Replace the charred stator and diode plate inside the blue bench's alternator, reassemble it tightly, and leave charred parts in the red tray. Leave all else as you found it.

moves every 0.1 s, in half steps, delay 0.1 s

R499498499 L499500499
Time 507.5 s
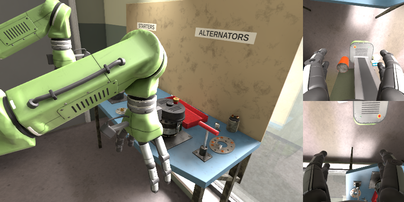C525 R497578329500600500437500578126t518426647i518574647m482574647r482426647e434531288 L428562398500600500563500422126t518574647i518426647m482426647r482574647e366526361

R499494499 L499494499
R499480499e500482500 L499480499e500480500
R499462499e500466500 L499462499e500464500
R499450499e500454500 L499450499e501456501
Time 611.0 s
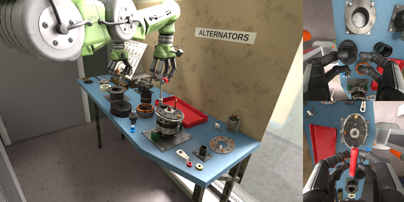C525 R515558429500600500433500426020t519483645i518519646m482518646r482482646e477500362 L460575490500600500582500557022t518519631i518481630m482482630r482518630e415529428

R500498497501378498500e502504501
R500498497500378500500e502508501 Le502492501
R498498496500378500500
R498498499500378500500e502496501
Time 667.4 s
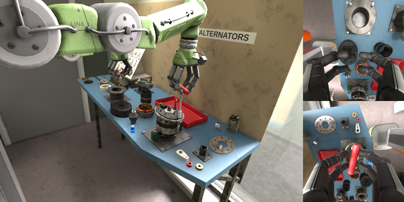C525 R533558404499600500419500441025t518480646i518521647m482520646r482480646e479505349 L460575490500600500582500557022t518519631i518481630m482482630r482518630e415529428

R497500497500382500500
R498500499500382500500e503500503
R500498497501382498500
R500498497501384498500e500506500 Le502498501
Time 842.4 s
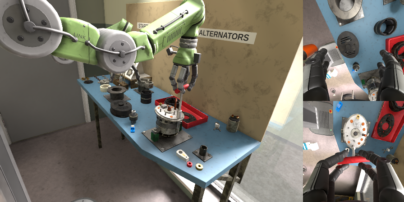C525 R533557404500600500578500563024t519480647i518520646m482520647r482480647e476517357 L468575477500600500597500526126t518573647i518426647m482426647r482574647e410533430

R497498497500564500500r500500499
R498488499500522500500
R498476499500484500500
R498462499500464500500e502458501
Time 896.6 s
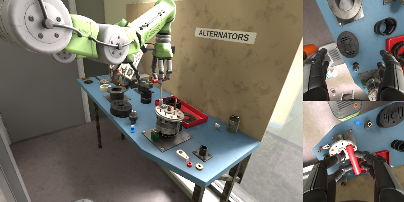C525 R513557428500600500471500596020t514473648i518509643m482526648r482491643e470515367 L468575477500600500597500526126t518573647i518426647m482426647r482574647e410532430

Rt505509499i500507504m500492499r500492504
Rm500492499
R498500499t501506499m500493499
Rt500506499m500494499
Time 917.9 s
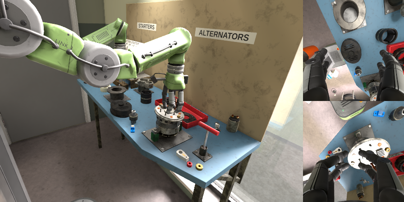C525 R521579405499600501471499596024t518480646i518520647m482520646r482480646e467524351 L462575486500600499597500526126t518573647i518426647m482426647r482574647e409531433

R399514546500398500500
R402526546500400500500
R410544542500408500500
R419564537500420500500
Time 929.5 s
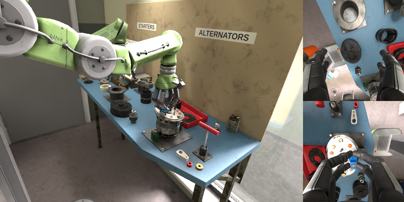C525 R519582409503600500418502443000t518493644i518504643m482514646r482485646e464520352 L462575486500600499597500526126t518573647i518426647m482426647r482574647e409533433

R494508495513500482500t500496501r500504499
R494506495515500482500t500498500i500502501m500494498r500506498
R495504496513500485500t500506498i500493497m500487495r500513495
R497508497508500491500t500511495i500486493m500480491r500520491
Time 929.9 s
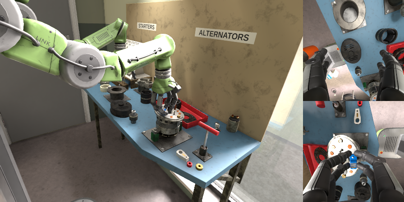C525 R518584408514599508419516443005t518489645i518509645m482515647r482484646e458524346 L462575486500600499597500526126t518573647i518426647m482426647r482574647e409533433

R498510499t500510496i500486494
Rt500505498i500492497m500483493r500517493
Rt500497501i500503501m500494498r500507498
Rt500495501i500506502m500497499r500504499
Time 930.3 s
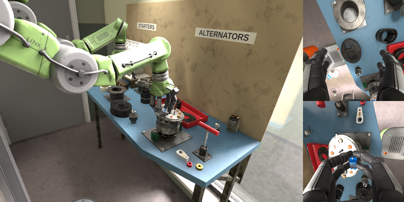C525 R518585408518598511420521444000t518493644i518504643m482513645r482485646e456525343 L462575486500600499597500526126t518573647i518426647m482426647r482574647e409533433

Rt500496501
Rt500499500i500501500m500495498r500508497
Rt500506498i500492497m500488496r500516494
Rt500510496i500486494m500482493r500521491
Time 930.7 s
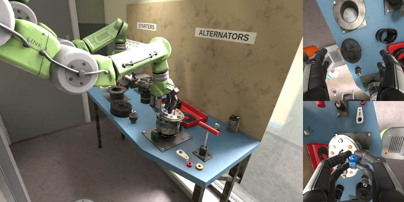C525 R518585408518598511420521444005t518489645i518509644m482513645r482483647e456525343 L462575486500600499597500526126t518573647i518426647m482426647r482574647e409533433

Rt500509496
Rt500506498i500492496m500484494r500520492
Rt500499501i500502501m500494499r500510497
Rt500495502i500506503m500498500r500505499
Rt500496501i500506502r500505498
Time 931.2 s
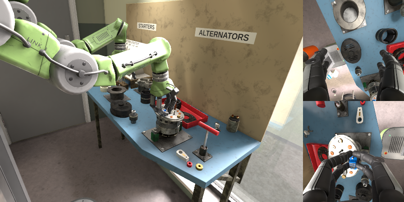C525 R518585408518598511420521444000t518492644i518505643m482513645r482483647e456525343 L462575486500600499597500526126t518573647i518426647m482426647r482574647e409533433

Rt500496501i500505502m500499500
Rt500494501i500507501m500502500r500501499
R497500497498500499500t500492501i500510502m500506501r500498500
Rt500492501i500510501m500507501r500497500
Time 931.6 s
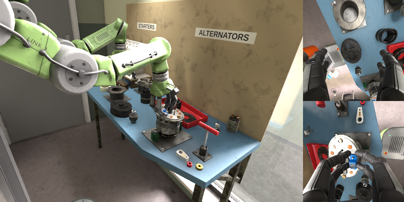C525 R518585408518598511420521444011t518486646i518512646m482514645r482482647e456525343 L462575486500600499597500526126t518573647i518426647m482426647r482574647e409533433

Rm500507501r500497500
Ri500503500m500504500r500497500
Rr500497500
Rr500497500
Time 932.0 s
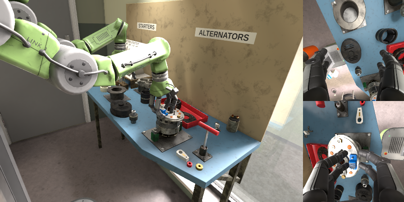C525 R518586408518598511420521444026t518479647i518520646m482521646r482480646e456526343 L462575486500600499597500526126t518573647i518426647m482426647r482574647e409533433

R501490498
R501476498
R510468485499500504500
R524470462496500507500r500501500
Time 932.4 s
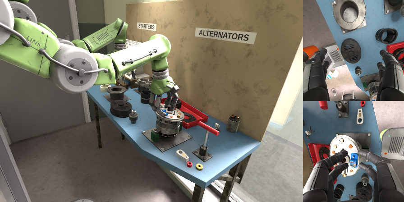C525 R518583408518598511420521444026t518479647i518520646m482521646r482478646e456525343 L462575486500600499597500526126t518573647i518426647m482426646r482574647e409533433

R540486440493500512500
R554506423489500517500
R560528420487500518500
R557550425489500517500
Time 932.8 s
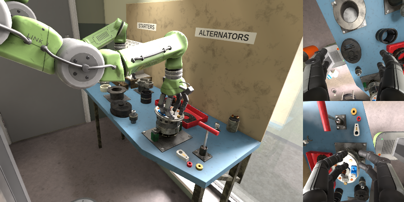C525 R527581395508600505419510443026t518479647i518520646m482521646r482479646e460522344 L461575486500600499597500526126t518573647i518426647m482426646r482574647e409533433

R542574441493500512500
R525592464495500506500
R510600482
R501598493
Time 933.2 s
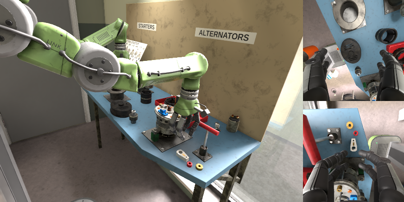C525 R535598384500600500418500442026t518479647i518520646m482521646r482479646e468524346 L462575486500600499597500526126t518573647i518426647m482426647r482574647e409533433

R496582499
R496558502
R499532502
hold
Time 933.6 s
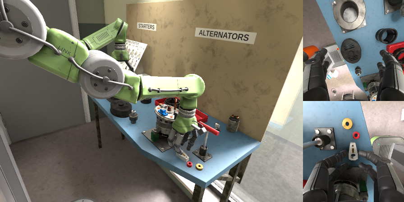C525 R535613384500600500418500442026t518479647i518520646m482521646r482479646e471529347 L462575486500600499597500526126t518573647i518426647m482426647r482574647e409533433

hold
hold
R498510499
R498522499500498500500
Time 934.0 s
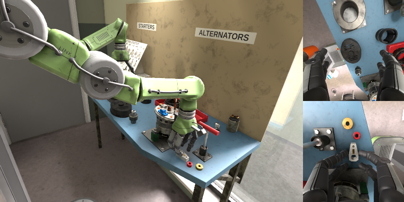C525 R535614384501600500418500442026t518479647i518520646m482521646r482479646e471529347 L462575486500600499597500526126t518573647i518426647m482426646r482574647e409533433

R498526499
R498524499
R498514499
R498504499
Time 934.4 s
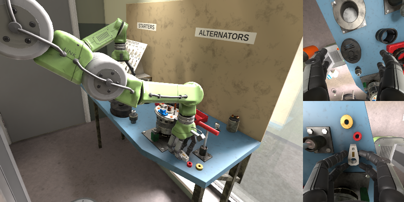C525 R535619384500600500419500442026t518479647i518520646m482521646r482479646e472530348 L462575486500600499597500526126t518573647i518426647m482426647r482574647e409533433

hold
hold
Rt500503500i500498500m500498500r500502500
Rt500505500i500495500m500493500r500507500
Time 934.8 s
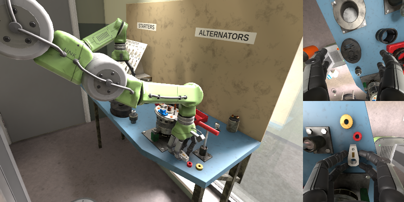C525 R535619384500600500419500442026t518479647i518520646m482521646r482479646e472530348 L462575486500600499597500526126t518573647i518426647m482426647r482574647e409533433

Rt500505500m500490500r500509500
Rt500505500i500495500m500496500r500504500
Rt500502499i500498499m500499499r500501499
Rt500509496i500487495m500489495r500511495
Rt500516492i500476489m500478490r500522490
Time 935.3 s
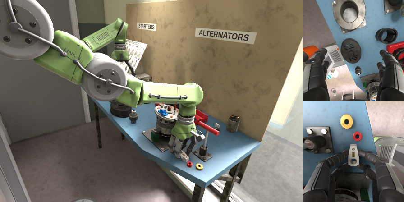C525 R535619384500600500419500442020t518483647i518518647m482517647r482484647e472530348 L462575486500600499597500526126t518573647i518426647m482426646r482574647e409533433

Rt500516493i500478490m500480491r500520491
R498496499t500514494m500483493r500517493
R498488499t500514494i500478491m500483493
R498474499t500515494r500517493
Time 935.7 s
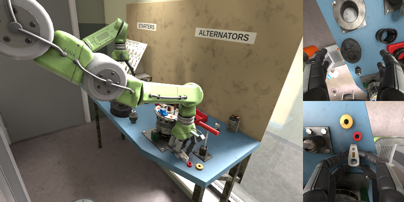C525 R535619384500600500419500442017t519484646i518517646m482514645r482487645e472530348 L462575486500600499597500526126t518573647i518426647m482426647r482574647e409533433

R500450500i500477490m500482492r500518492
R498430499i500476490
R498406499t499517493i500475489m500480491r500520491
R497390500t499519491i500472486m500477489r500522489
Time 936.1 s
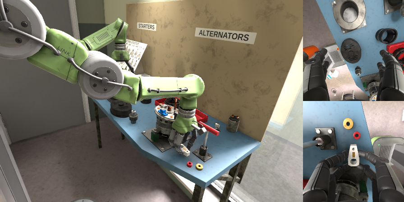C525 R535610384501600500419501442017t519484646i518517646m482514645r482487645e470529346 L462575486500600499597500526126t518573647i518426647m482426646r482574647e409533433

R493384515t500520491i500471485m500476488r500524488
R486390532
R478406557
R473420579
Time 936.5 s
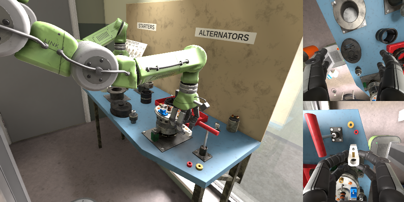C525 R534588387501600500419501442017t519484646i518517646m482513645r482487645e468523346 L462575486500600499597500526126t518573647i518426647m482426647r482574647e409533433

R469434594
R466446597
R467474590e513472547 Le502502501
R471506575e511486540
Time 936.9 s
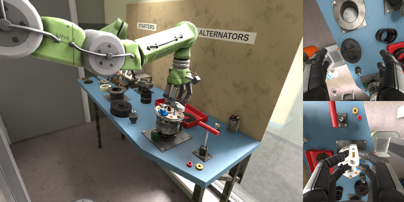C525 R528573405501600500419500442017t519484646i518517646m482513645r482487645e470517354 L462575486500600499597500526126t518573647i518426647m482426646r482574647e409533433

R483528546e505502525
R493536518e502512510
R497524500503502500500
hold
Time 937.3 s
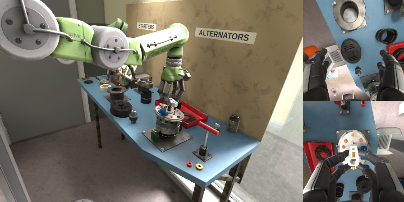C525 R524577416500600499419500442017t519484646i518517646m482513645r482487645e471516360 L462575486500600499597500526126t518573647i518426647m482426646r482574647e409534433

hold
hold
R498506499498498499500
R498512499496496499500
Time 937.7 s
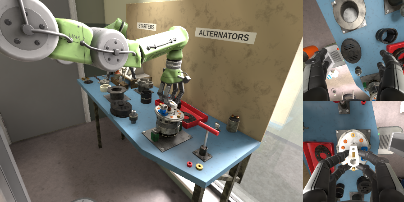C525 R524578416501600500418501442017t519484646i518517646m482513645r482487645e471517359 L462575486500600499597500526126t518573647i518426647m482426647r482574647e409534433

R498518499
R501518498
R500522497
R497524497
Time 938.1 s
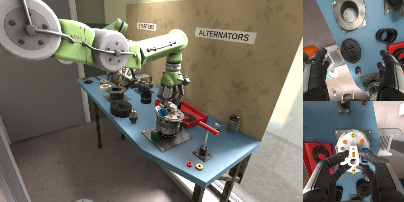C525 R524582416501600498419500441017t519484646i518517646m482513645r482487645e471518360 L462575486500600499597500526126t518573647i518426647m482426646r482574647e409534433

R497526497t499520491i501471486m501477489r501523489
R497524497
R498516499
hold
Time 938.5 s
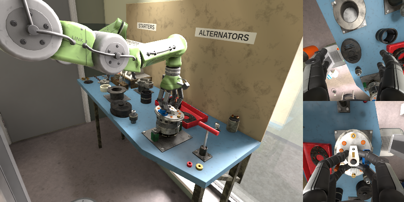C525 R524586416501600498419500441017t519484646i518517646m482513645r482488645e472519360 L462575486500600499597500526126t518573647i518426647m482426646r482574647e409534433

hold
hold
R497508497t499515493i501477490m501483492r501517492 L501508490500494500500
R498506496t500505498i500492497m500494498r500506498 L500520482500486500500
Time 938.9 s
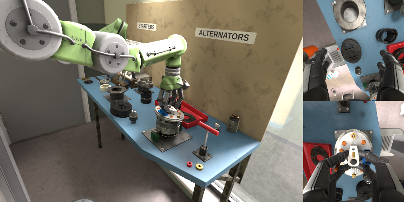C525 R524586416502600498419500441017t519484646i518517646m482513645r482488645e472519361 L461575486500600500597500526126t518573647i518426647m482426647r482574647e409534433

R497502497t500499500i500501500m500501500r500499500 L500544469500478500500
R497500497t500499500i500501500m500501500r500499500 L502566460502472501500
Rt500498500i500501500m500501500r500499500 L501582452502466501500
Rt500498500i500501500m500501500r500499500 L501588452501466498500
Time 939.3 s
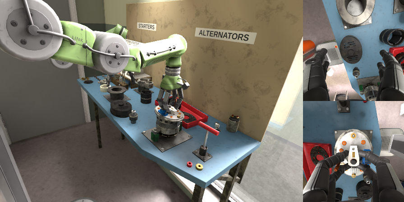C525 R524585416501600498419500441021t519482646i518519646m482515645r482485645e472519360 L462584480500600500592500539126t518573647i518426647m482426646r482574647e407538429

Ri500501500 L499590460501472498500
R498496496i500501500m500501500 L499584473501482498500
R500484497 L499564486498490499500
R500466497i500499500 L500542494
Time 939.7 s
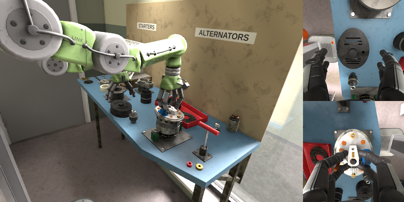C525 R524585416501600498419500441024t519480646i518520646m482516645r482484646e471519360 L462602472500600500583500556126t518573647i518426647m482426646r482574647e402543424

R502442494t500501500r500500499 L498520499
R506428484i500499500m500501500r500498500
R524444452t500499500i500501500m500503501r500497501
R544472417r500496501
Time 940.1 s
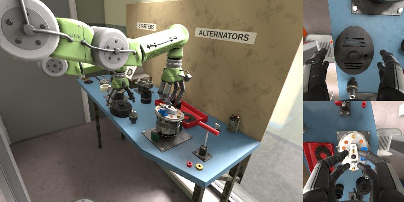C525 R525575415501600499419500441022t519481646i518519646m482517645r482484645e471516359 L462608472500600499582500558126t518573647i518426647m482426646r482574647e402544423

R556496398m500503501r500497501
R559504395502500501500
R559506395
R557506394
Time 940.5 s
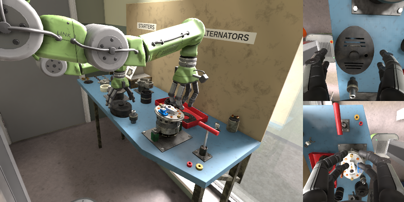C525 R536572397501600499419500441025t519480646i518520646m482520646r482480646e473515352 L462608472500600499582500558126t518573647i518426647m482426646r482574647e402544423

R557506394m500501500
R556506396e525490474
R555504400500500500500
R551504407
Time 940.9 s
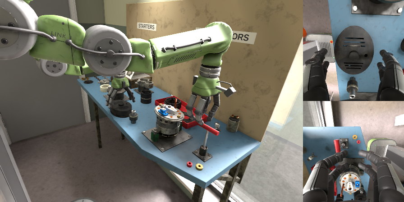C525 R548574375500600500419500441025t519480646i518520646m482520646r482480646e476514345 L462608472500600499582500558126t518573647i518426647m482426646r482574647e402543423

R539506426
R524502452
R511500478
hold
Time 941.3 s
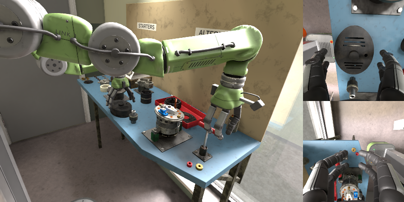C525 R557575359500600501419500441025t519480646i518520646m482521646r482480646e481513341 L462608472500600500582500558126t518573647i518426647m482426646r482574647e402543423

R497496500
hold
hold
hold
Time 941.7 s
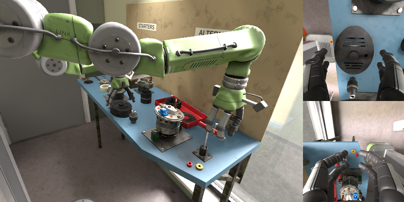C525 R557575358500600500419500441025t519480646i518520646m482521646r482480646e482513341 L462608472500600500582500558126t518573647i518426647m482426646r482574647e402543423

L499510502
L499520504
L499528504503502500500
L499528502
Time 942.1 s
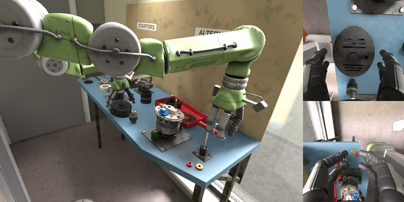C525 R557575358500600500419500441025t519480646i518520646m482521646r482480646e482513341 L462611472500600500582500558126t518573647i518426647m482426646r482574647e402543424

L498526499500500500500
L498522499
L498512499
hold
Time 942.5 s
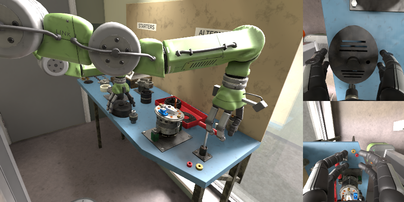C525 R557575358500600500419500441025t519480646i518520646m482521646r482480646e482513341 L462616472500600500582500557126t518573647i518426647m482426646r482574647e403543424

L497500500
hold
Lt500497500i500502500m500503500r500497500
Lt500492500i500508500m500509500r500492500
Lt500488500i500511500m500512500r500489500
Lt500490500i500510500m500512500r500489500
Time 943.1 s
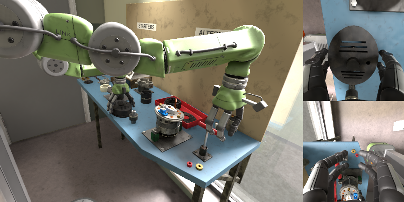C525 R557575358500600500419500441025t519480646i518520646m482521646r482480646e482513341 L462616473500600500582500557125t518570647i518429647m482430647r482570647e403543424

Lt500492500i500510500m500511500r500490500
Lt500499500i500510499m500501500r500490499
L498498499t500501501i500505501m500507501r500494501
Lt500490503i500519503m500522503r500479503
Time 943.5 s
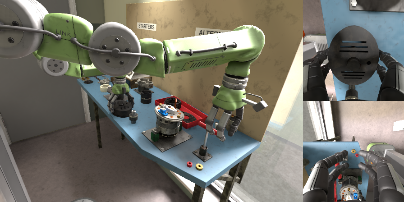C525 R557575358500600500419500441025t519480646i518520646m482521646r482480646e482513341 L462616473500600500582500557107t518562647i518439647m482438646r482562646e403543424

Lt500479503i500533502m500537501r500465502
Lt500476502i500536500m500538499r500460500
hold
L498488499
L498474499
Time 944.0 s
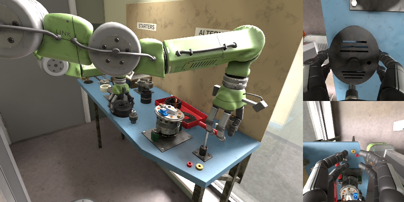C525 R557575358500600500419500441025t519480646i518520646m482521646r482480646e482513341 L462616472500600500582500557104t519561648i518441648m482441647r482561647e403543424

L499450502
L501430498
L513412485
L531406469
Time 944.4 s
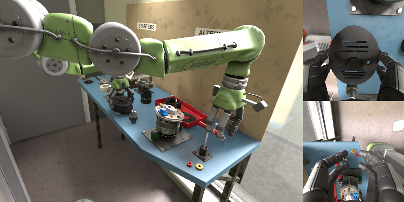C525 R557575359500600500419500441025t519480646i518520646m482521646r482480646e482513341 L462607472500600500582500557104t519561648i518441648m482441647r482561647e402543424

L555416450
L572434433
L580444426
L580446426
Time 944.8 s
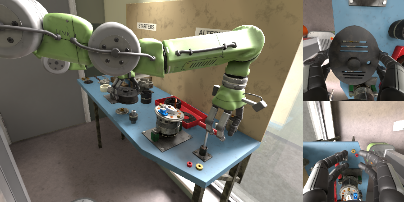C525 R557575358500600500419500441025t519480646i518520646m482521646r482480646e482513341 L473590463500600501582500557104t519561648i518441648m482441647r482561647e407540424

L580446426
L579446425
L579444425
L577444426
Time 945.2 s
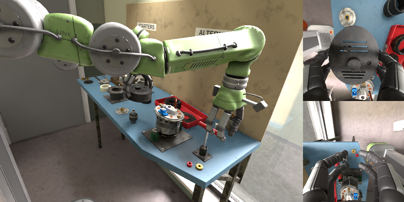C525 R557575358500600500419500441025t519480646i518520646m482521646r482480646e482513341 L490579447500600501582500558104t519561648i518441648m482441647r482561647e419536423

L580448426
L581454425
L583468423
L581486425
